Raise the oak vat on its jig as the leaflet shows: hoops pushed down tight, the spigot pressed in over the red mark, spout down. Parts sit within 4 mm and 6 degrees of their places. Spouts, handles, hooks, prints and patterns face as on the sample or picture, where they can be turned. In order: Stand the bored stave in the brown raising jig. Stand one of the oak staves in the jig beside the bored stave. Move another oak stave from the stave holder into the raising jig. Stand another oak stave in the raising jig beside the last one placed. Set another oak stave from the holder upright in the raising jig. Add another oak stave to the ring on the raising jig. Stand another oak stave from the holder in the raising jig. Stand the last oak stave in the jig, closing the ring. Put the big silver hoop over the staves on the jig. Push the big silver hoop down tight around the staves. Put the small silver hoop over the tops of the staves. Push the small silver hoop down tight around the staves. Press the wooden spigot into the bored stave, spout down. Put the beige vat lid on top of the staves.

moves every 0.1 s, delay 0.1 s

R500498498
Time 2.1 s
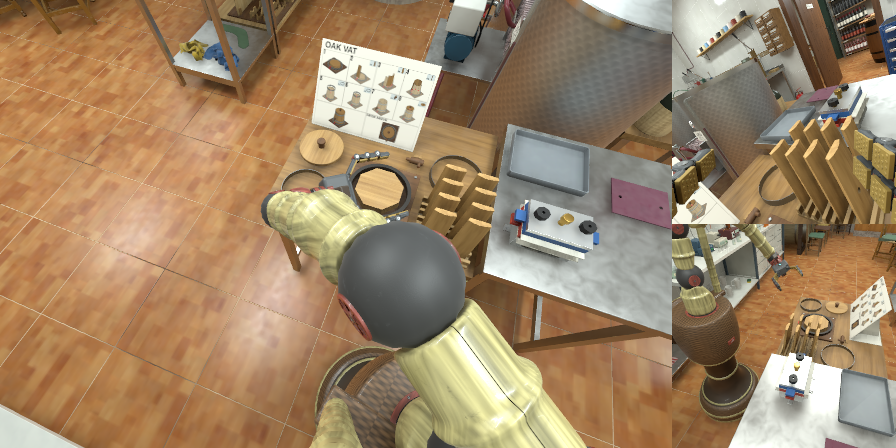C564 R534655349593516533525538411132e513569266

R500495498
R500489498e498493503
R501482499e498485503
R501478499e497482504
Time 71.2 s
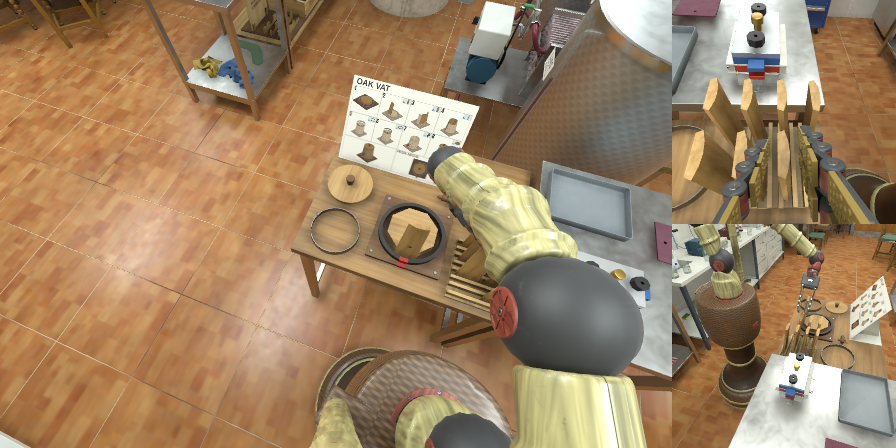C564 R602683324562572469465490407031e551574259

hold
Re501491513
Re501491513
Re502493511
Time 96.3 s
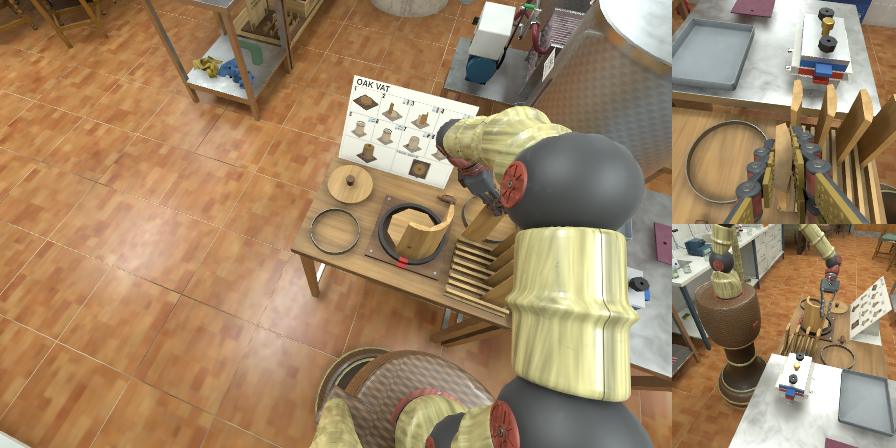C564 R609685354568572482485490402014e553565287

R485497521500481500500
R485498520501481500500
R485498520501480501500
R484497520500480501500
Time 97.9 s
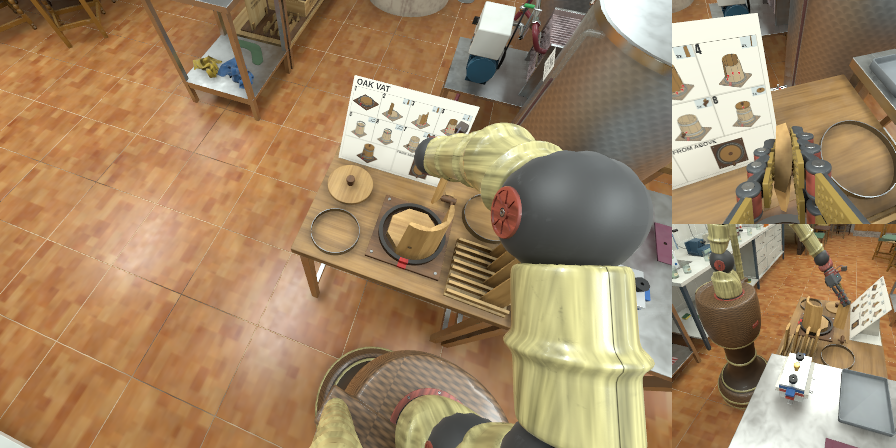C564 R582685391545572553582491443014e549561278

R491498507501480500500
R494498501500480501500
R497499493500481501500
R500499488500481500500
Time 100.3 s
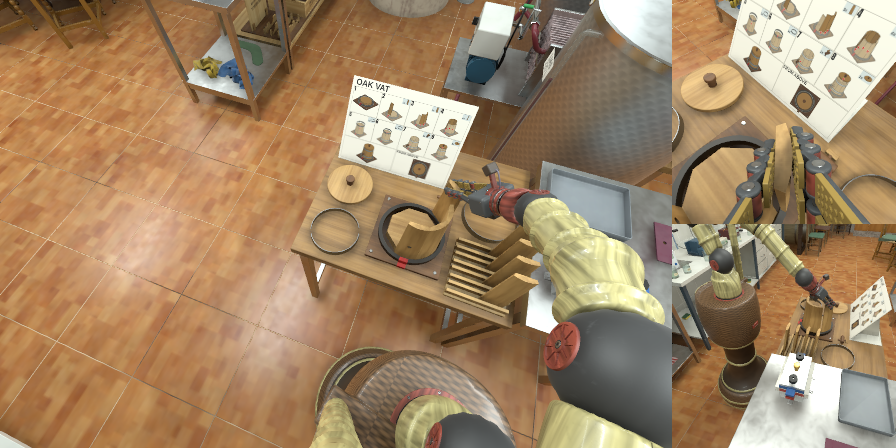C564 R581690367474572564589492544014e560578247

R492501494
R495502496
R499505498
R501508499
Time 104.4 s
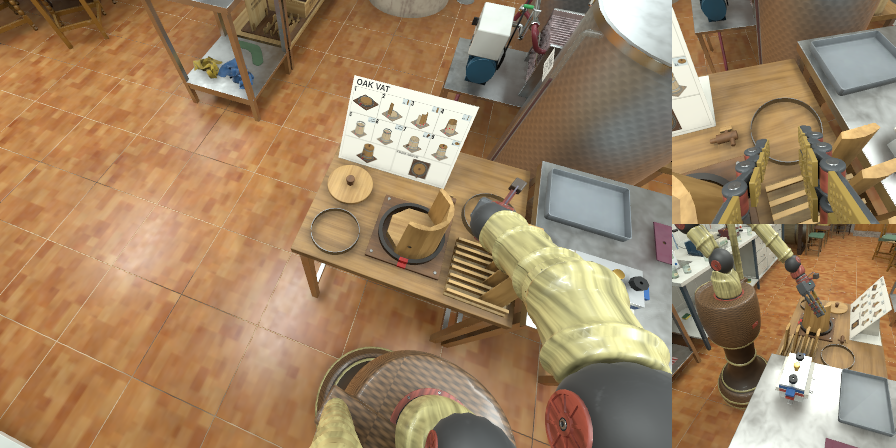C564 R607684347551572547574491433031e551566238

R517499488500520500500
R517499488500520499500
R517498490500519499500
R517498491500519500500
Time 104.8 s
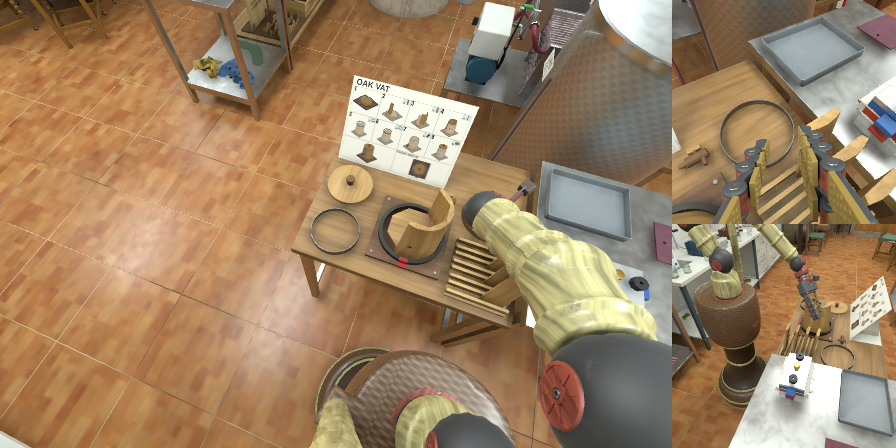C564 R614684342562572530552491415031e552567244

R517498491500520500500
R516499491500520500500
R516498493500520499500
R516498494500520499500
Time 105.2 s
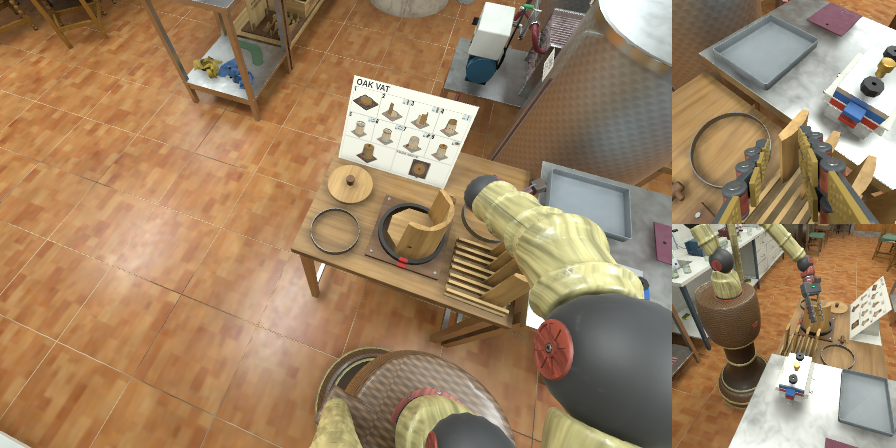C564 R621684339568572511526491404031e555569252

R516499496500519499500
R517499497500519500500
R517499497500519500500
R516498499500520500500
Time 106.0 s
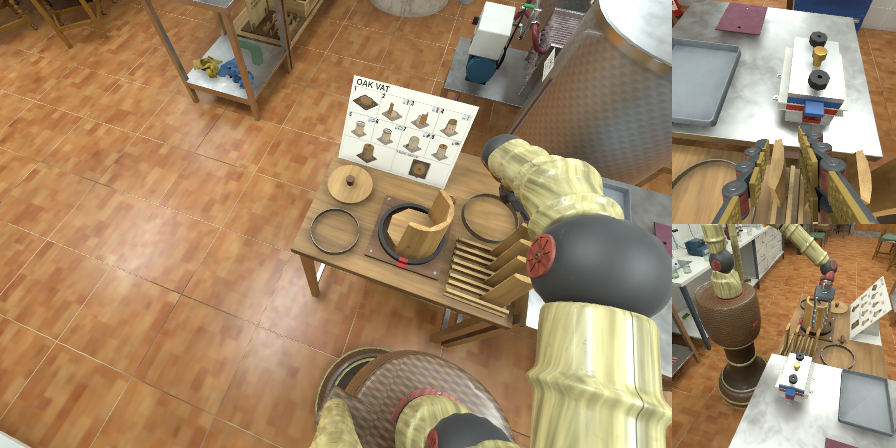C564 R634684339564572473471490405031e564577274

R504498500500505500500
hold
hold
hold
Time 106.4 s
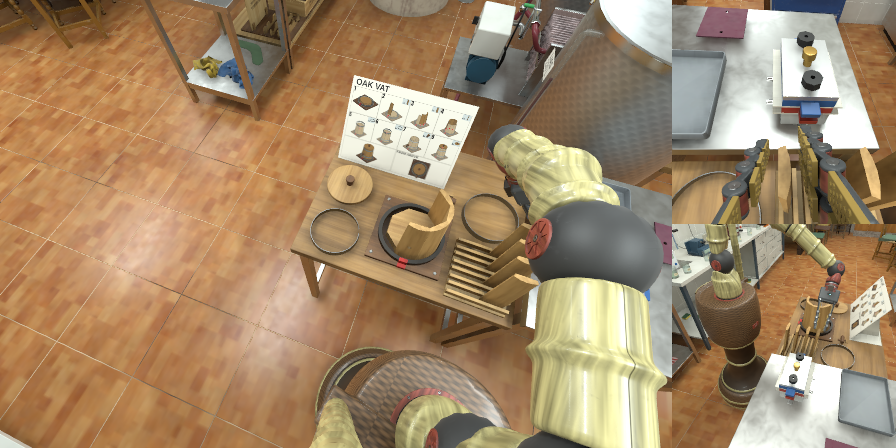C564 R635684339562572468465490407031e565578276

R501503499500501500500
R501509499500502500500
R501515498
R500517497
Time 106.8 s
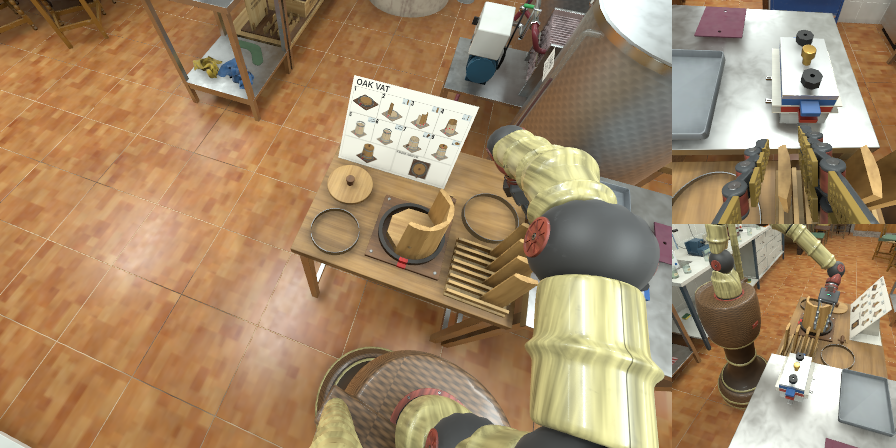C564 R635687340562572467463490408031e566580278

R500520496
R499521496
R499519496501500500500
R499514497
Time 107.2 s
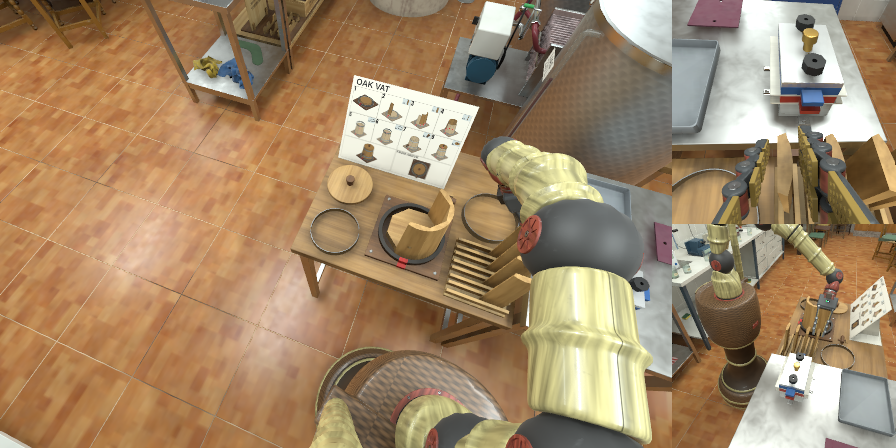C564 R635695339562572467463490408031e566584280

R500508497
hold
hold
R500498498500500500469
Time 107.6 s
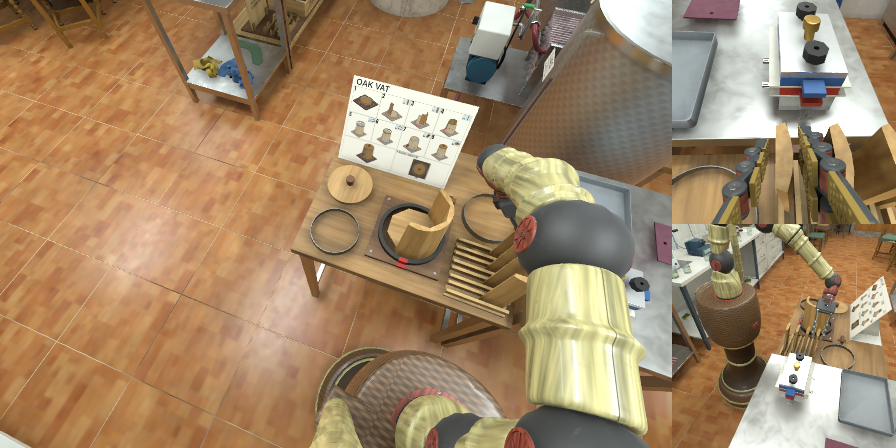C564 R635699338562572468463490408031e566585280

hold
R500498499
hold
hold
hold
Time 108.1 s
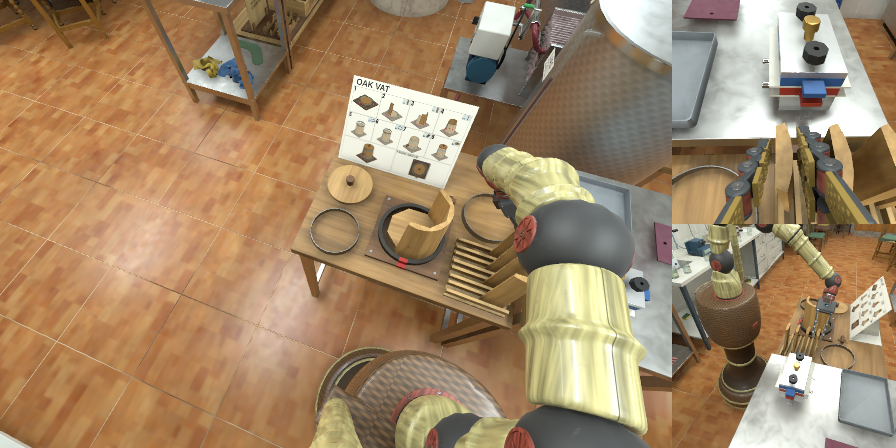C564 R635699338562572468463490408020e566585280

hold
hold
hold
hold
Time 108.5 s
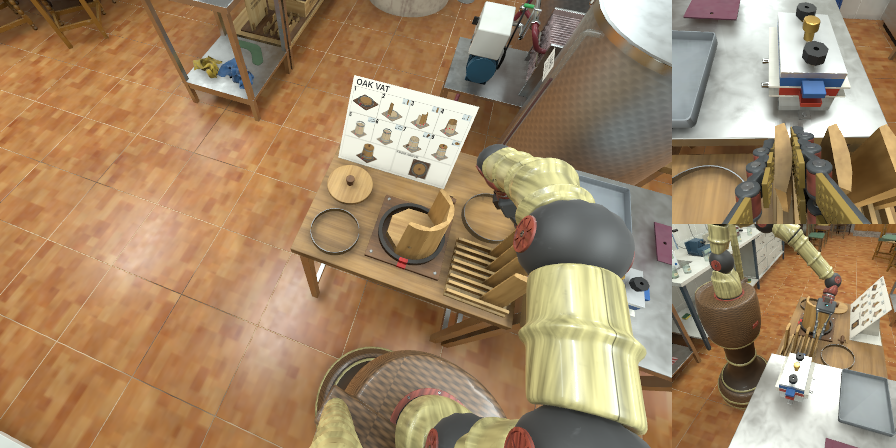C564 R635699338562572467463489408014e566585281

hold
hold
R501486499
R500474500
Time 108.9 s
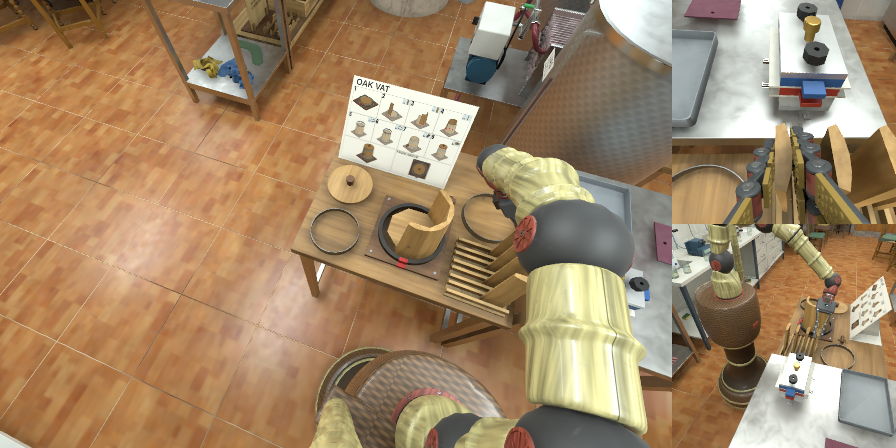C564 R635698338562571467464489407014e566585280

R497464503501497500500
R493467504501491500500
R490477508501486500500
R487489510500483500500
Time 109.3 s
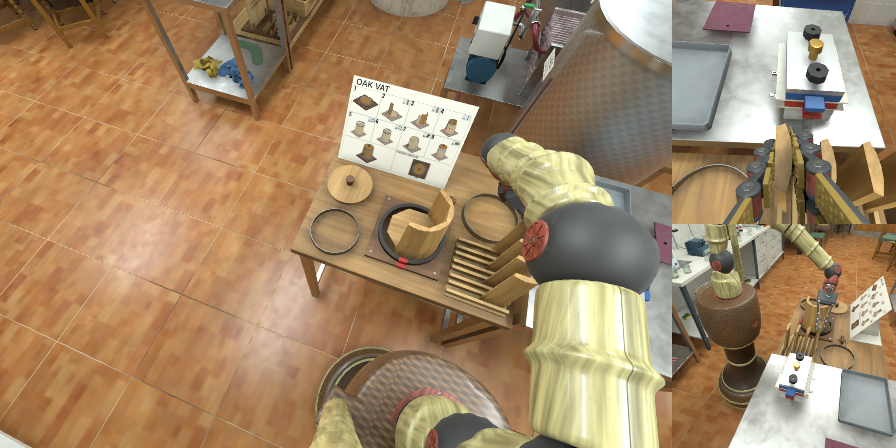C564 R632686341565572476474491404014e563576274

R486497512499481500500
R486499513500480500500
R486498513500480500500
R485498512500480501500
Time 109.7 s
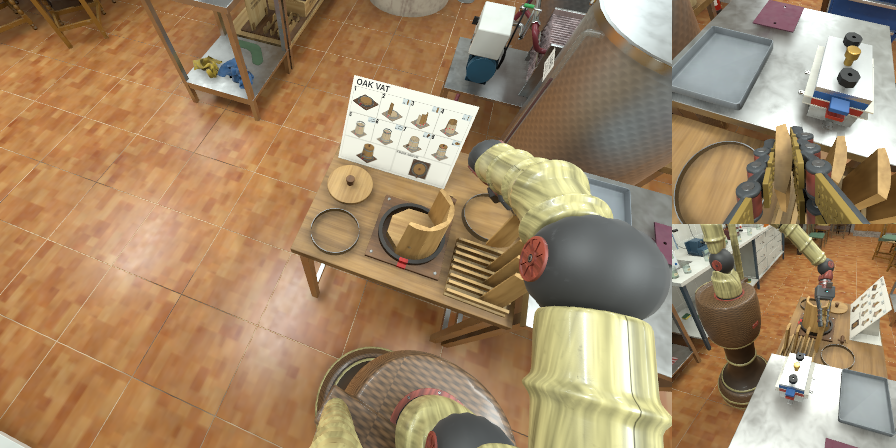C564 R627685346570571494502490401014e558573268

R485498512500480501500
R486498511500480501500
R486498512501480500500
R485498513501480500500
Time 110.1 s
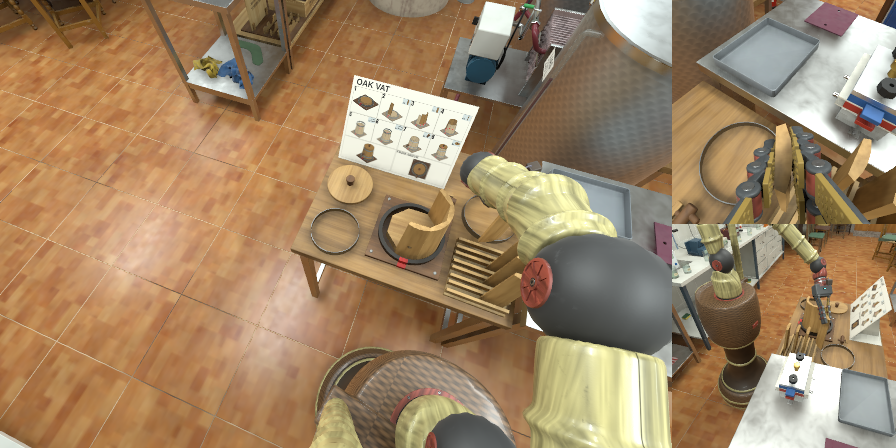C564 R621685352568572515530491405014e556570261

R485499512500480500500
R485498512500480500500
R485497512500480501500
R485498511500480501500
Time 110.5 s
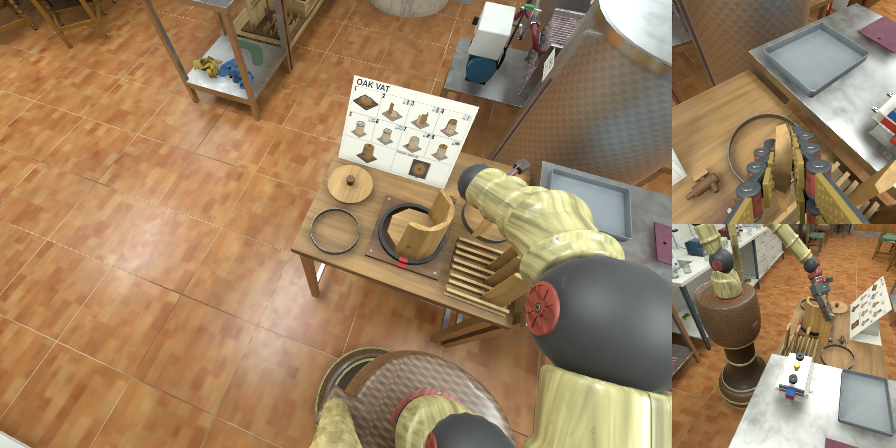C564 R614685358561572534556490418014e555568256

R485498511500480501500
R485498512500481500500
R485498512500481500500
R485498512500480500500
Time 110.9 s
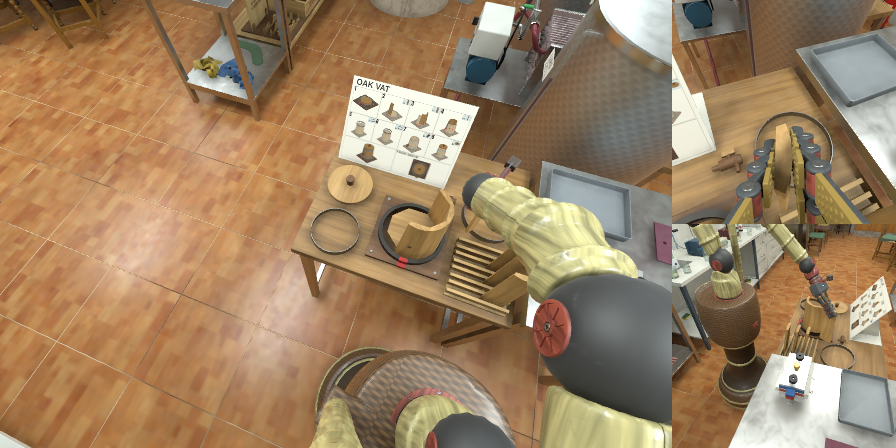C564 R608685364549572549577490437014e555568252

R485498511500480501500
R485498511500480501500
R486498511501480500500
R485498511501480500500
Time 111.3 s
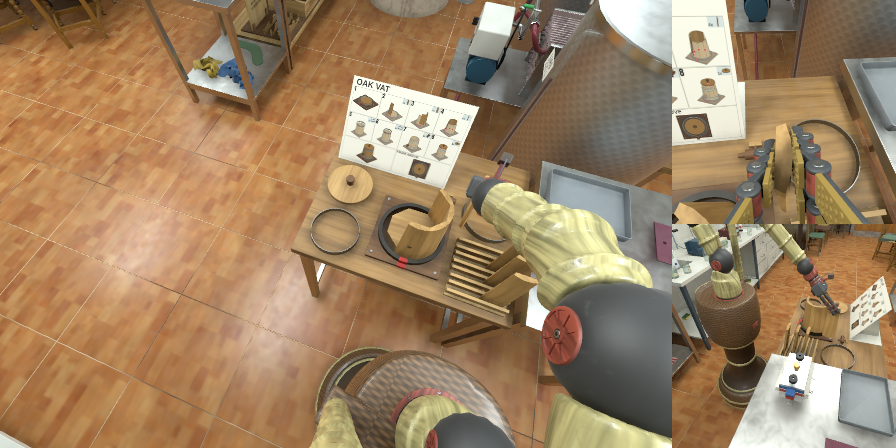C564 R601686370532572561592491462014e556567250

R485498511500480500500
R485497512500480500500
R485498512500480500500
R485498511500481501500
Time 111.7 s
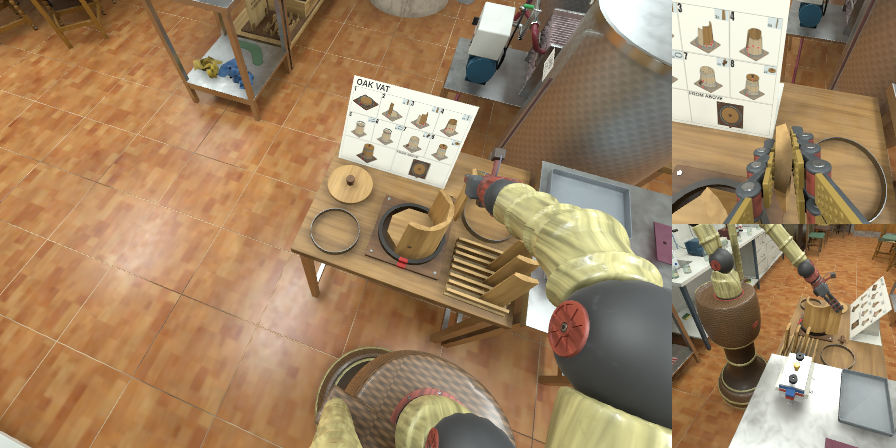C564 R594686375514572568599491490014e558568252

R485497511501481501500
R485498511501480500500
R485498511500480500500
R485497511500480500500
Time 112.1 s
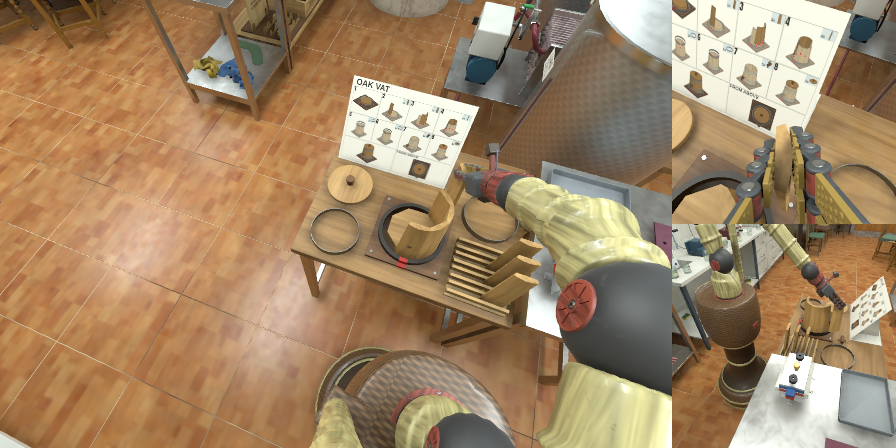C564 R588685381494572569598491518014e562568258

R485498511500480500500
R485498510501480500500
R485498509501480501500e511512519
R486498507500481501500e511513520
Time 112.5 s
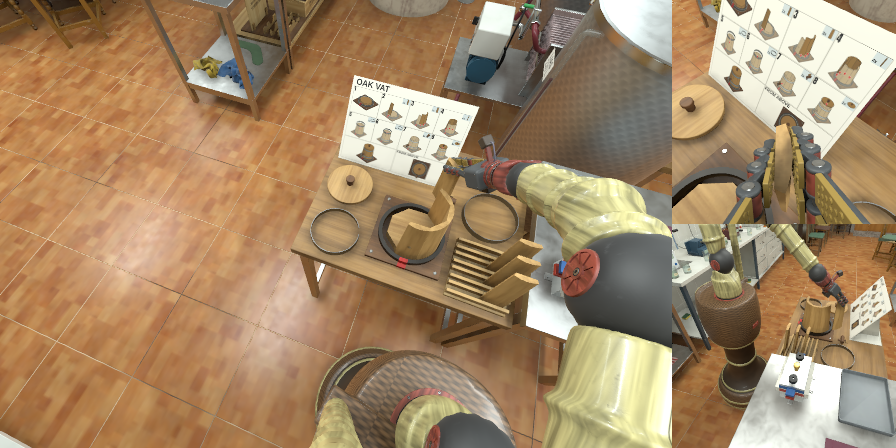C564 R581685385474572564589492545014e566570264

R487498505500481500500
R488497504501480500500
R488499500501480500500
R489500497500480500500
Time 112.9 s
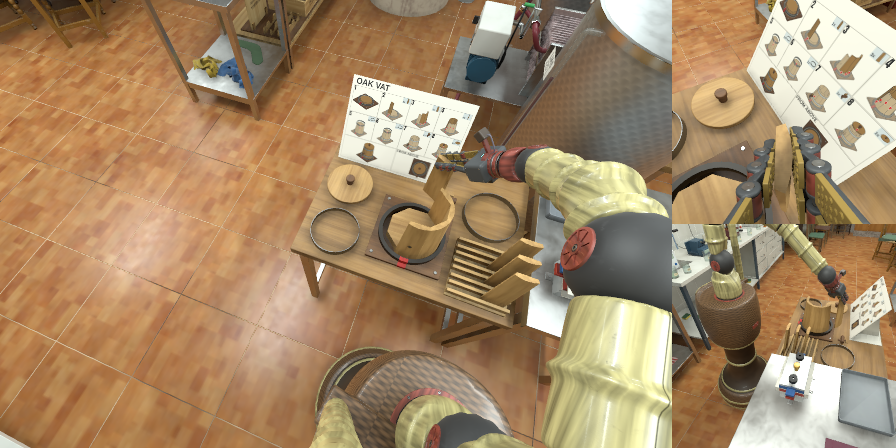C564 R576685387457572554572492569014e570573271

R490500493500480500500
R491500491500480500500
R492501487500481501500
R493500486500482501500
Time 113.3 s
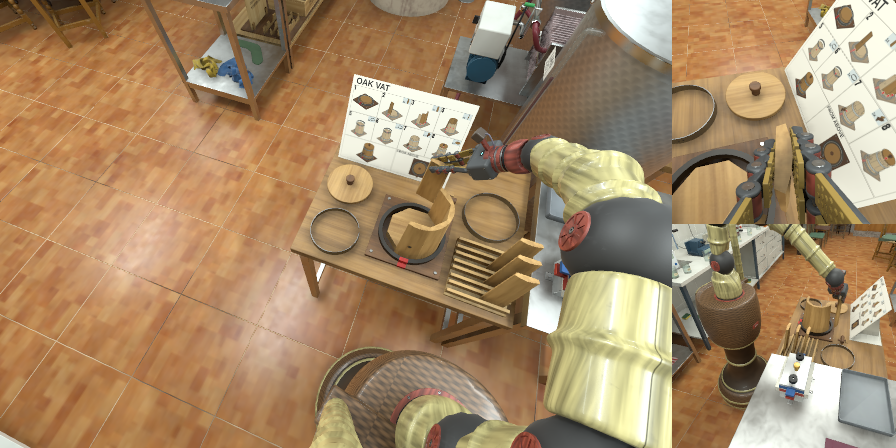C564 R571686384443572540550492586014e574577277

R495500486500486500500
R497499490500490500500
R498499493500494500500
hold
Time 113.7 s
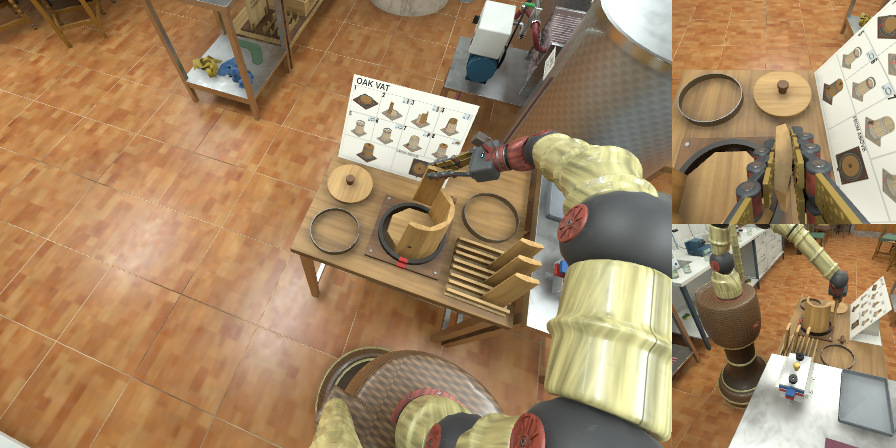C564 R570686380437572530536492593014e575579279

hold
R498501495501498500500
R496504492502497500500
R496506489
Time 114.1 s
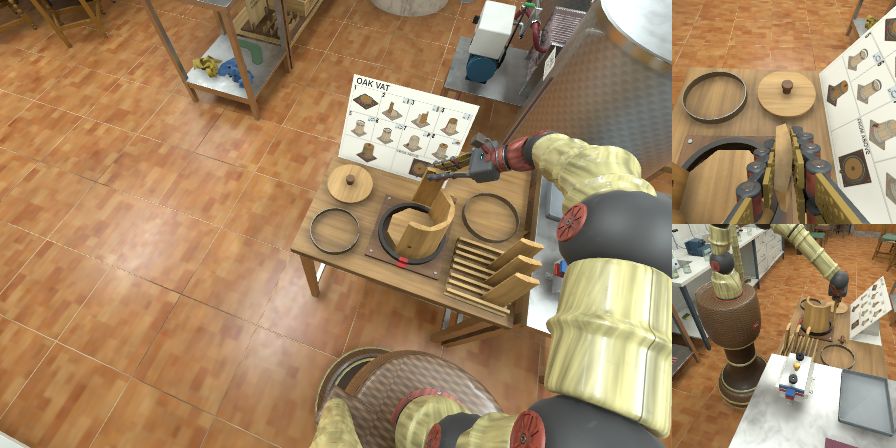C564 R569688379436572529533491594014e575579279

R496505488500499500500
R497503488
R497502491
R499504494
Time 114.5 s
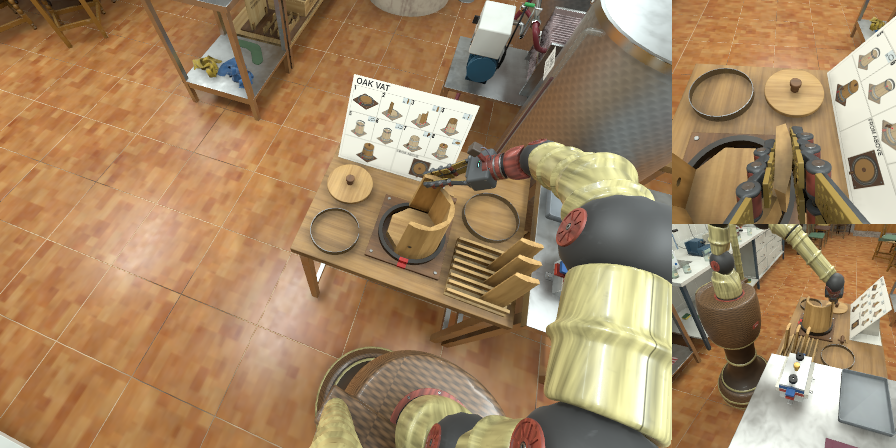C564 R567690375436572528532491594014e575579278

R500505497
R501507499
R500509499
R500509498
